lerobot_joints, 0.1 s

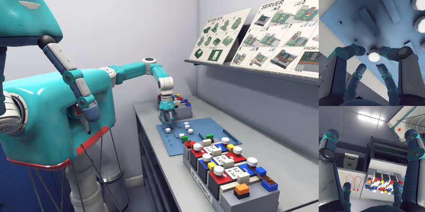R joints 122 88 -86 88 -61 116 121, 388 -419 1274, -1 0 -100, 0 100 0, 126, tips 0 -73 123, 72 0 123, 0 72 123, -72 0 123. L joints 68 81 -74 127 -93 77 98, 362 320 929, 0 1 -100, 80 60 0, 34, tips 0 24 123, 24 0 123, 0 -24 123, -24 0 123. Torso joints 456. Base. Camera 587 -578 1341, -27 91 -32, 96 27 -7
{"right_j1.pos": 122.1, "right_j2.pos": 87.8, "right_j3.pos": -86.4, "right_j4.pos": 88.3, "right_j5.pos": -61.4, "right_j6.pos": 115.6, "right_j7.pos": 120.5, "right_grip.pos": 100, "right_thumb_x.pos": 0.0, "right_thumb_y.pos": -72.6, "right_thumb_z.pos": 123.2, "right_index_x.pos": 72.4, "right_index_y.pos": 0.0, "right_index_z.pos": 123.3, "right_middle_x.pos": 0.0, "right_middle_y.pos": 72.4, "right_middle_z.pos": 123.3, "right_ring_x.pos": -72.4, "right_ring_y.pos": 0.0, "right_ring_z.pos": 123.3, "left_j1.pos": 67.9, "left_j2.pos": 80.7, "left_j3.pos": -73.9, "left_j4.pos": 126.6, "left_j5.pos": -93.1, "left_j6.pos": 77.3, "left_j7.pos": 97.5, "left_grip.pos": 27, "left_thumb_x.pos": 0.0, "left_thumb_y.pos": 24.0, "left_thumb_z.pos": 122.8, "left_index_x.pos": 23.8, "left_index_y.pos": 0.0, "left_index_z.pos": 123.0, "left_middle_x.pos": 0.0, "left_middle_y.pos": -23.8, "left_middle_z.pos": 123.0, "left_ring_x.pos": -24.2, "left_ring_y.pos": 0.0, "left_ring_z.pos": 123.2, "t1.pos": 456.2, "forward.pos": 0.0, "left.pos": 0.0, "turn_left.pos": 0.0}

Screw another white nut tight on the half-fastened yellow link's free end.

{"right_j1.pos": 122.1, "right_j2.pos": 87.8, "right_j3.pos": -86.3, "right_j4.pos": 88.2, "right_j5.pos": -61.4, "right_j6.pos": 115.6, "right_j7.pos": 120.5, "right_grip.pos": 100, "right_thumb_x.pos": 0.0, "right_thumb_y.pos": -72.5, "right_thumb_z.pos": 123.2, "right_index_x.pos": 72.3, "right_index_y.pos": 0.0, "right_index_z.pos": 123.3, "right_middle_x.pos": 0.0, "right_middle_y.pos": 72.3, "right_middle_z.pos": 123.3, "right_ring_x.pos": -72.3, "right_ring_y.pos": 0.0, "right_ring_z.pos": 123.3, "left_j1.pos": 67.3, "left_j2.pos": 77.5, "left_j3.pos": -73.9, "left_j4.pos": 126.2, "left_j5.pos": -95.1, "left_j6.pos": 77.5, "left_j7.pos": 112.8, "left_grip.pos": 27, "left_thumb_x.pos": 0.0, "left_thumb_y.pos": 24.9, "left_thumb_z.pos": 122.9, "left_index_x.pos": 24.7, "left_index_y.pos": 0.0, "left_index_z.pos": 122.9, "left_middle_x.pos": 0.0, "left_middle_y.pos": -24.0, "left_middle_z.pos": 122.9, "left_ring_x.pos": -24.2, "left_ring_y.pos": 0.0, "left_ring_z.pos": 123.4, "t1.pos": 456.4, "forward.pos": 0.3, "left.pos": 0.0, "turn_left.pos": 0.0}
